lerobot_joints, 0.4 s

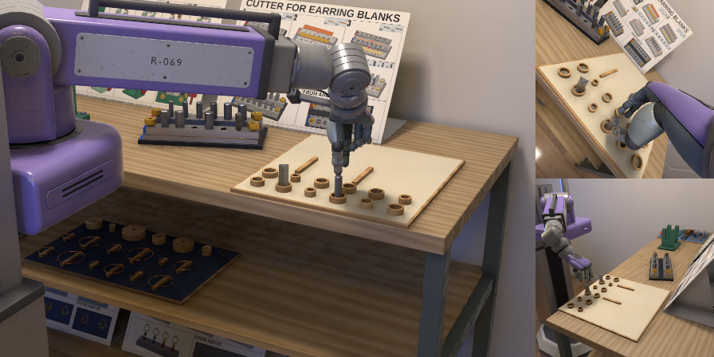R joints 47 82 20 36 -68 -73, 491 -315 84, 0 0 -100, 96 29 0, 25, tips 15 28 122, 23 67 123, 6 67 123, -9 31 78, -18 32 70. Torso joints 702. Base. Camera -864 -854 626, 83 42 -37, 45 -89 1
{"j1.pos": 46.9, "j2.pos": 82.2, "j3.pos": 19.8, "j4.pos": 35.6, "j5.pos": -68.0, "j6.pos": -73.3, "grip.pos": 26, "thumb_x.pos": 14.8, "thumb_y.pos": 27.6, "thumb_z.pos": 121.6, "index_x.pos": 23.4, "index_y.pos": 67.0, "index_z.pos": 122.9, "middle_x.pos": 6.1, "middle_y.pos": 67.4, "middle_z.pos": 122.8, "ring_x.pos": -8.7, "ring_y.pos": 31.2, "ring_z.pos": 78.5, "little_x.pos": -18.2, "little_y.pos": 32.3, "little_z.pos": 70.2, "t1.pos": 702.2, "forward.pos": 0.0, "left.pos": 0.0, "turn_left.pos": 0.0}

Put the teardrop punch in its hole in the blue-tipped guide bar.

{"j1.pos": 46.5, "j2.pos": 79.8, "j3.pos": 19.4, "j4.pos": 35.7, "j5.pos": -64.7, "j6.pos": -72.5, "grip.pos": 26, "thumb_x.pos": 14.9, "thumb_y.pos": 28.1, "thumb_z.pos": 121.6, "index_x.pos": 24.2, "index_y.pos": 66.8, "index_z.pos": 122.8, "middle_x.pos": 5.9, "middle_y.pos": 67.0, "middle_z.pos": 122.7, "ring_x.pos": -8.7, "ring_y.pos": 31.0, "ring_z.pos": 78.0, "little_x.pos": -17.9, "little_y.pos": 32.9, "little_z.pos": 71.0, "t1.pos": 702.2, "forward.pos": 0.0, "left.pos": 0.0, "turn_left.pos": 0.0}
